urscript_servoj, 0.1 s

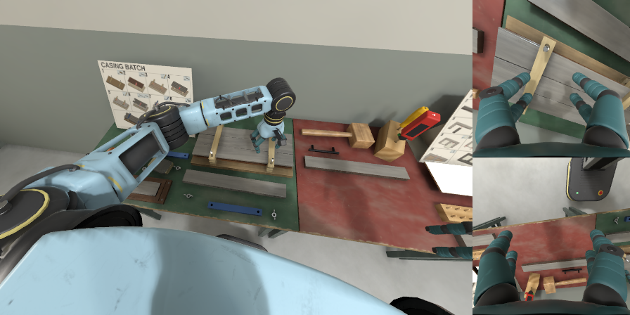R joints 81 121 -62 139 109 -99 -69, 245 -402 291, 0 0 -100, 0 100 0, 112, tips 19 -66 131, 19 66 131, -19 66 131, -19 -66 131. L joints 68 11 -73 77 65 -96 3, 500 6 128, 1 0 -100, -52 85 0, 61, tips 19 39 131, 19 -39 131, -19 -39 131, -19 39 131. Torso joints 733. Base. Head 16 58. Camera 119 17 618, 51 15 -85, 27 -96 0
servoj([1.4133, 2.1107, -1.0796, 2.4323, 1.8992, -1.7338, -1.2014]) # right
rq_move(0) # right
set_thumb([0.019, -0.066, 0.131]) # right
set_index([0.019, 0.066, 0.131]) # right
set_middle([-0.019, 0.066, 0.131]) # right
set_ring([-0.019, -0.066, 0.131]) # right
servoj([1.1830, 0.1877, -1.2668, 1.3376, 1.1361, -1.6826, 0.0443]) # left
rq_move(115) # left
set_thumb([0.019, 0.039, 0.131]) # left
set_index([0.019, -0.039, 0.131]) # left
set_middle([-0.019, -0.039, 0.131]) # left
set_ring([-0.019, 0.039, 0.131]) # left
set_torso([0.733])
set_base([0.000, 0.000, 0.0000])
set_head([0.2783, 1.0129])

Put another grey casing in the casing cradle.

servoj([1.4129, 2.1109, -1.0802, 2.4319, 1.8979, -1.7336, -1.2023]) # right
servoj([1.1279, 0.3037, -1.2318, 1.5089, 1.1316, -1.7234, 0.2795]) # left
rq_move(113) # left
set_middle([-0.019, -0.040, 0.131]) # left
set_ring([-0.019, 0.040, 0.131]) # left
set_base([0.000, 0.000, 0.0004])
